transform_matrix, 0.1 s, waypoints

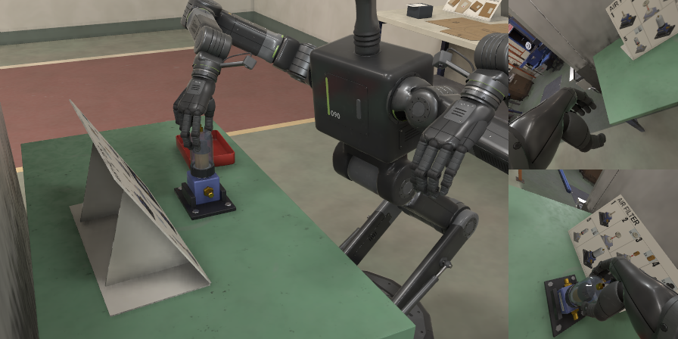R 498 -67 162, 0 0 -100, 85 53 0, 48, tips 15 16 124, 23 79 125, 6 78 125, -10 40 64, -21 39 57. L 350 458 242, 0 0 -100, -100 0 0, 52, tips 15 -13 124, 21 -80 125, 4 -80 125, -12 -81 122, -28 -83 109. Base. Camera 1032 918 652, -51 -73 -45, -82 57 0
right matrix: -0.534 0.846 0.003 0.498 0.846 0.534 -0.001 -0.067 -0.002 0.002 -1.000 0.162; gripper: 0.048; thumb: 0.015 0.016 0.124; index: 0.023 0.079 0.125; middle: 0.006 0.078 0.125; ring: -0.010 0.040 0.064; little: -0.021 0.039 0.057
left matrix: 0.000 -1.000 -0.002 0.350 -1.000 0.000 -0.003 0.458 0.003 0.002 -1.000 0.242; gripper: 0.052; thumb: 0.015 -0.013 0.124; index: 0.021 -0.080 0.125; middle: 0.004 -0.080 0.125; ring: -0.012 -0.081 0.122; little: -0.028 -0.083 0.109
base: 0.000 0.000 0.000

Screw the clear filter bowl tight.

right matrix: 0.072 0.997 -0.002 0.498 0.997 -0.072 -0.002 -0.067 -0.003 -0.002 -1.000 0.162; gripper: 0.033; thumb: 0.017 0.036 0.121; index: 0.023 0.068 0.124; middle: 0.006 0.068 0.124; ring: -0.010 0.040 0.059; little: -0.020 0.040 0.054
left matrix: 0.000 -1.000 -0.001 0.350 -1.000 0.000 -0.001 0.458 0.001 0.001 -1.000 0.242; ring: -0.012 -0.080 0.122
base: 0.000 0.001 0.000
